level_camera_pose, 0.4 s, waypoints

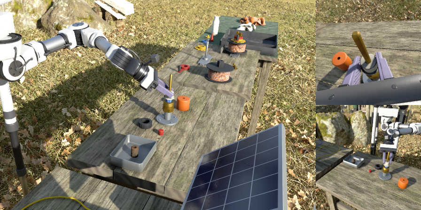R 75 487 1075, 83 55 1, 0 1 -100, 31. Camera 612, 3 45 89, 100 -6 0
R519622519583555501500501400031

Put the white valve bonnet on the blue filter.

R519626519583556502501501400025
